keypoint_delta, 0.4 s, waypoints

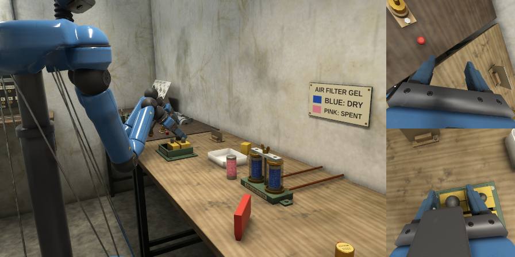R -77 374 1441, 61 74 27, 41 0 -91, 66. L -137 368 1703, 43 82 37, 89 -33 -31, 66. Base. Camera 451, -1 23 97, 100 5 0

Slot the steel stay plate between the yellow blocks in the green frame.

R520449492500499503496504501 L558479484478507494550494457 B500500500
